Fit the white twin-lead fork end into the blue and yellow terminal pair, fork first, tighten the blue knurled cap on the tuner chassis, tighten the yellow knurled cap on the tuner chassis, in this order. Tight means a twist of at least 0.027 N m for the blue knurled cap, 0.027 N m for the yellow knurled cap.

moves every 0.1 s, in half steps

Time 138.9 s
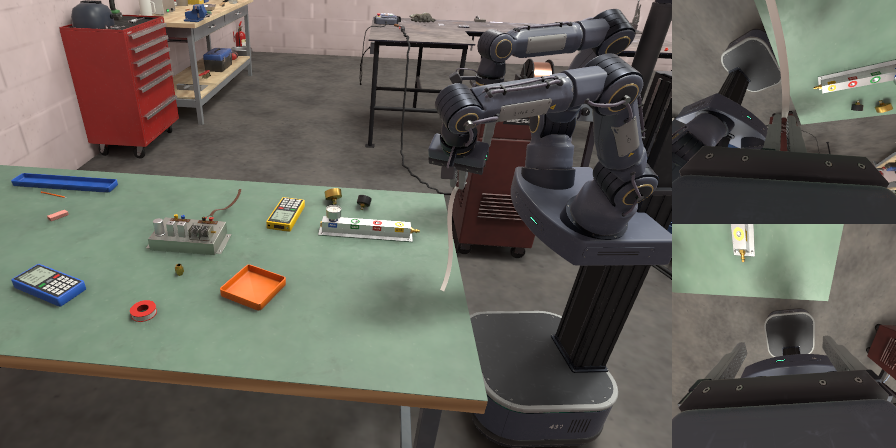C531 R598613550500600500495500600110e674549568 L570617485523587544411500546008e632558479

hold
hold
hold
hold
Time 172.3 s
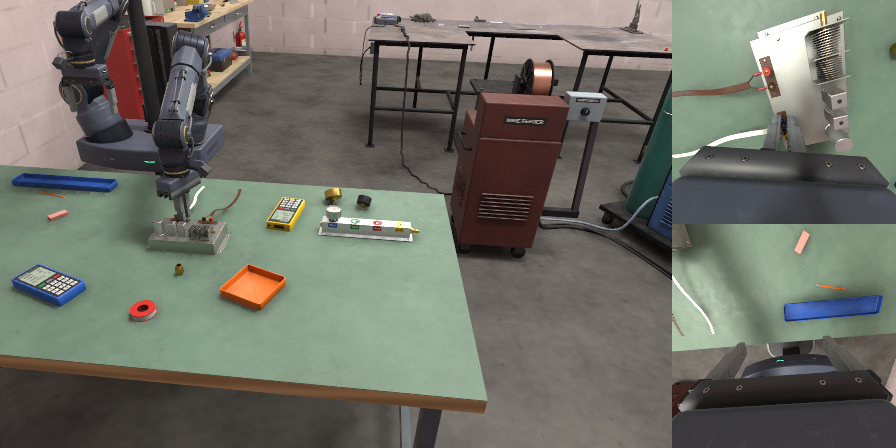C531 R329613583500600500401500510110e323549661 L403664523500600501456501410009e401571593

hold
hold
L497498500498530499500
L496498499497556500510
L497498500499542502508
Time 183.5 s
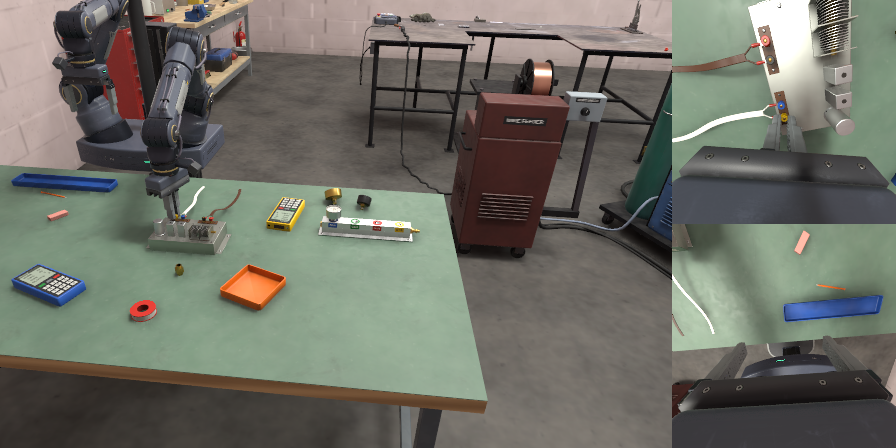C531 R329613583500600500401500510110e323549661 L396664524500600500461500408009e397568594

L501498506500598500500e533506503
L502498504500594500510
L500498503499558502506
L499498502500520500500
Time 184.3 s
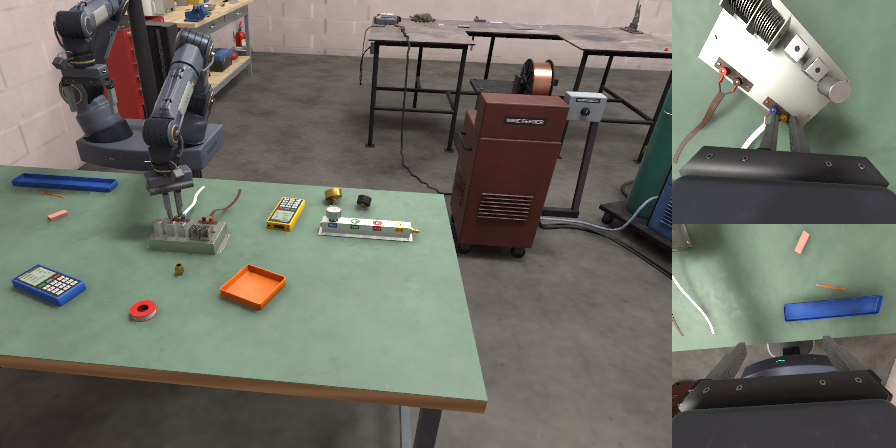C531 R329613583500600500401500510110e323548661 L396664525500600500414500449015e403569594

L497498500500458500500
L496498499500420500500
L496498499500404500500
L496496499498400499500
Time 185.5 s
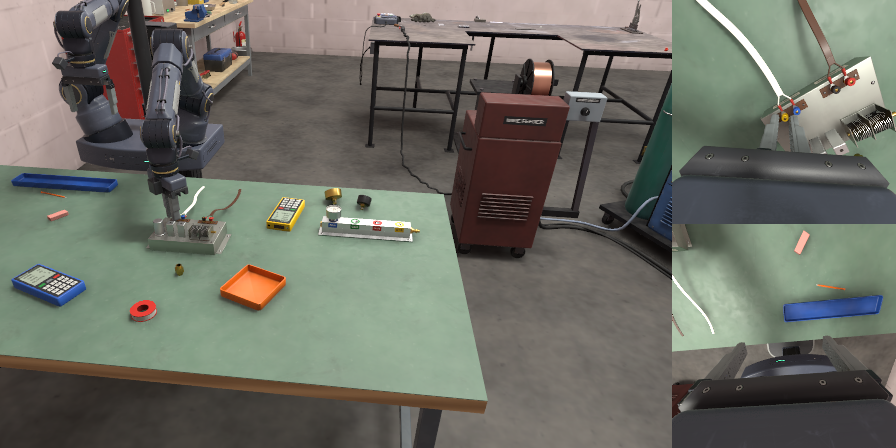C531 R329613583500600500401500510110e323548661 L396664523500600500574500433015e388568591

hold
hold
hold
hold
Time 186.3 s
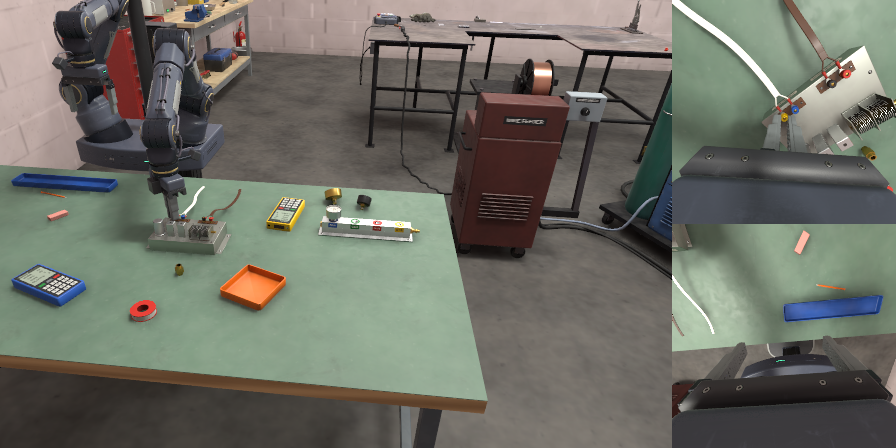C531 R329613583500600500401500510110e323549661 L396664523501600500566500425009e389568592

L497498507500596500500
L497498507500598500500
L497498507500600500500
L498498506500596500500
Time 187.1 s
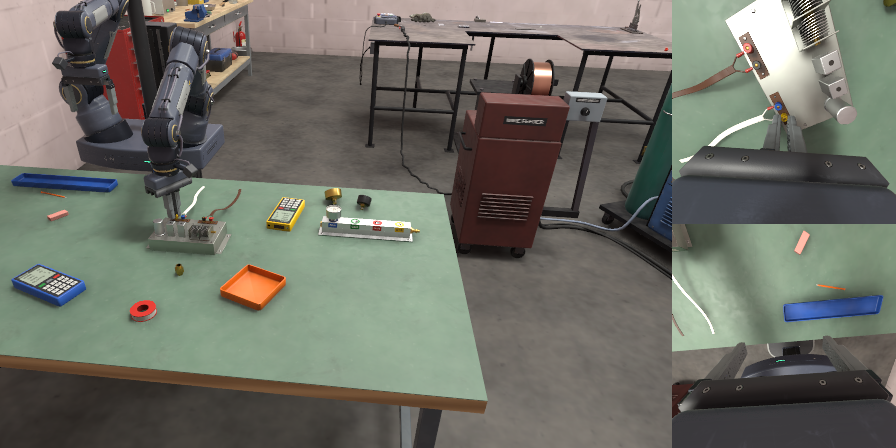C531 R329613583500600500401500510110e323549661 L396664525500600500442500419009e399568594

L497498500500470500500
hold
hold
hold
L500498503500530500500
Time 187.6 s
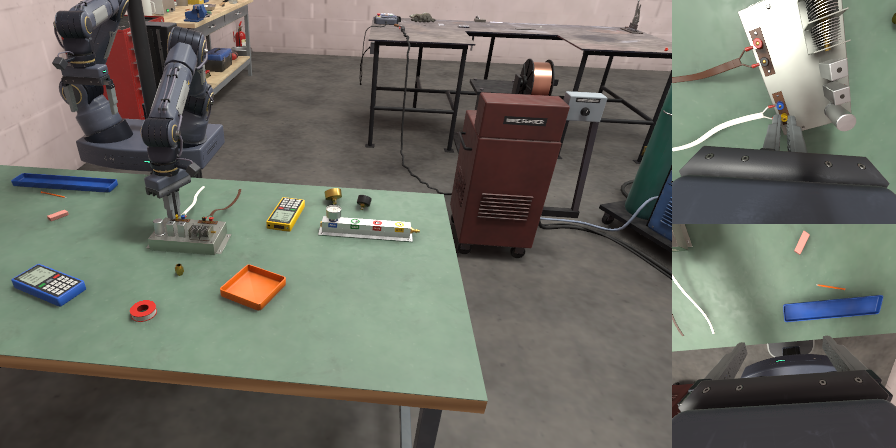C531 R329613583500600500401500510110e323549661 L396664524500600500453500412009e398568594

L500498503500556500510
L500498503498542499500
L499498502498516499500
hold
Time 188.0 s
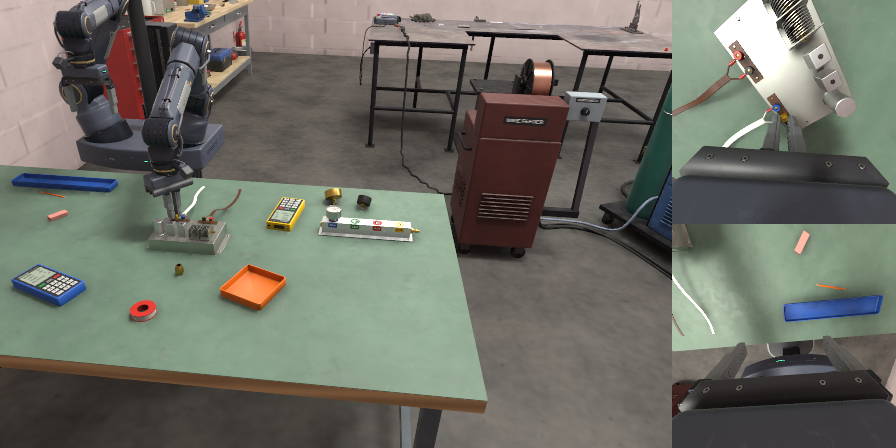C531 R329613583500600500401500510110e323549661 L396664525500600500430500428017e400568594

hold
hold
L499496504
L498492503
L499484502500500500531
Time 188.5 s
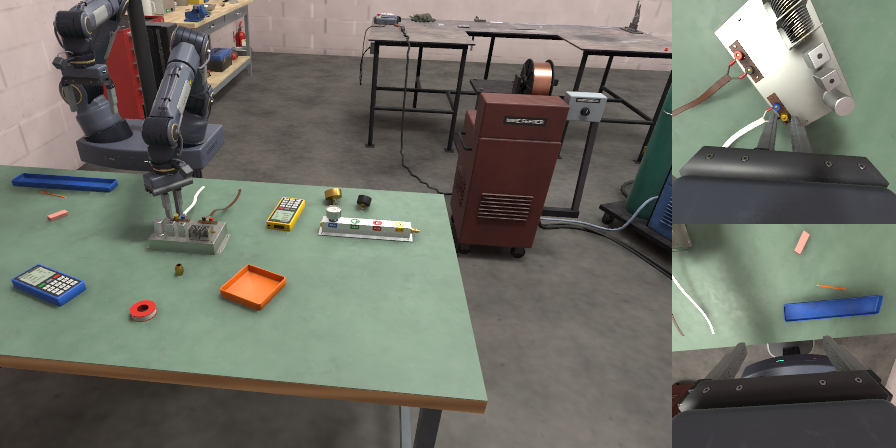C531 R329613583500600500401500510110e323549661 L396663525500600500430500428019e400568594

L499468504
L500454513
L500438523
L502430530
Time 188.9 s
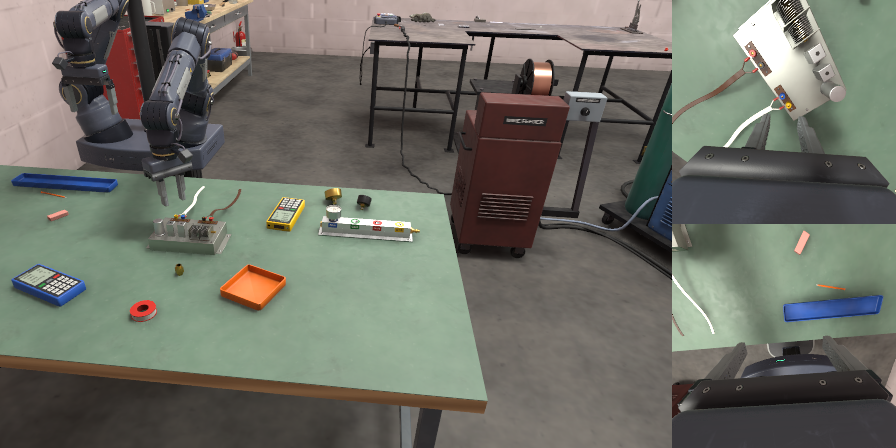C531 R329613583500600500401500510110e323549661 L396653528500600500430500428046e400563599

L502440527
L499458520
L498480509
hold
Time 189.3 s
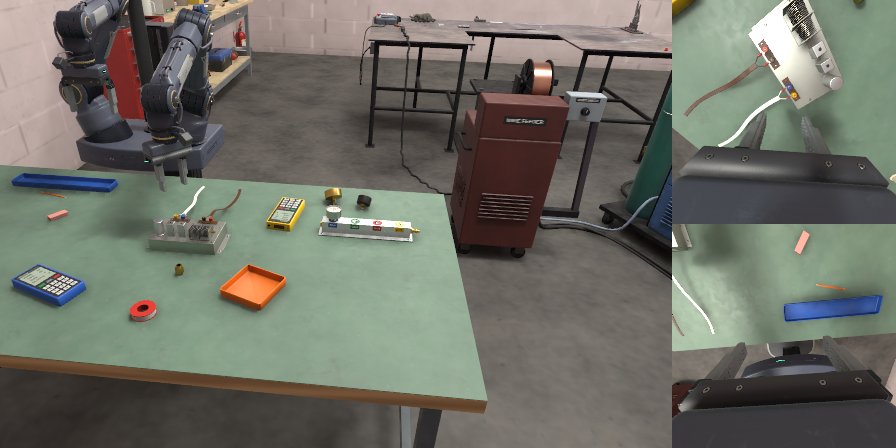C531 R329613583500600500401500510110e323549661 L396645531500600500430500428050e401559604

hold
hold
hold
hold
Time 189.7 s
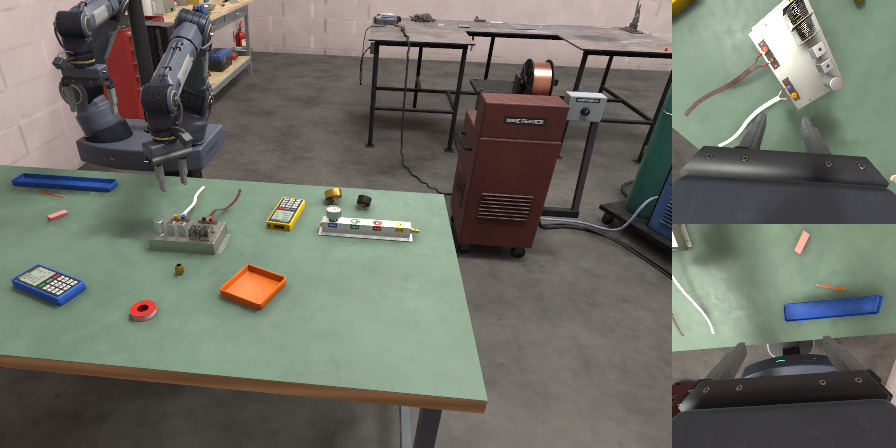C531 R329613583500600500401500510110e323549661 L396645531500600500430500428050e401559604

hold
hold
hold
hold
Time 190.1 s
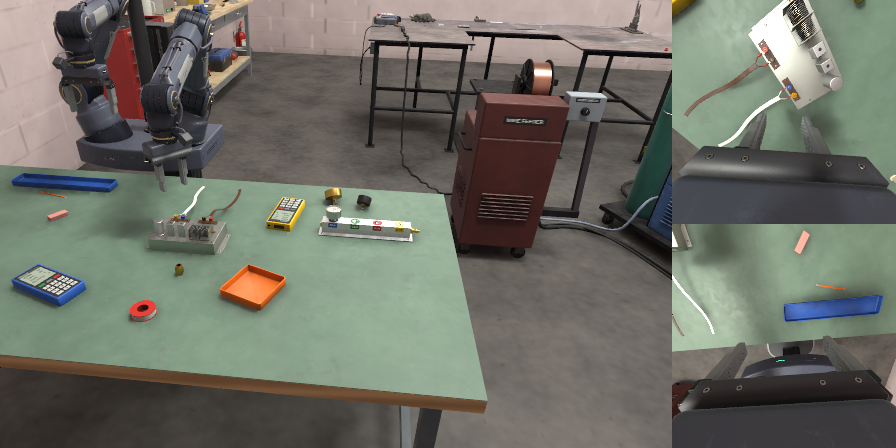C531 R329613583500600500401500510110e323549661 L396645531500600500430500428050e401559604

done
